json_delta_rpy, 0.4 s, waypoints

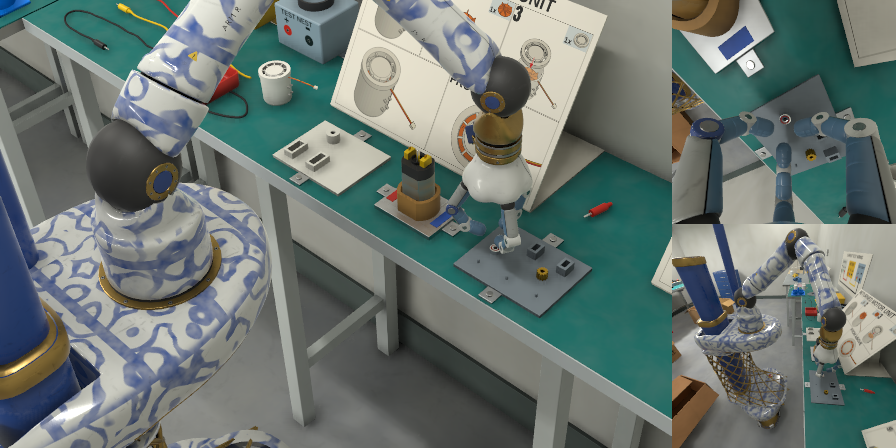R 446 -245 39, 1 -1 -100, 50 -87 1, 25, tips 0 -21 132, 18 10 132, -18 10 133. Base. Camera -404 -877 1031, 49 55 -67, 71 -70 -7

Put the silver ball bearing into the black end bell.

{"arm": {"position": {"x": 0.7, "y": 0.5, "z": -35.7}, "rotation": {"roll": 0.0, "pitch": 0.0, "yaw": 0.1}, "thumb": {"thumb_x": 0.0, "thumb_y": 0.3, "thumb_z": -0.5}, "index": {"index_x": -0.8, "index_y": -0.6, "index_z": -0.1}, "middle": {"middle_x": -0.4, "middle_y": -0.1, "middle_z": -0.7}}, "base": {"forward": 0.2, "left": -0.1, "turn_left": 0.0}}
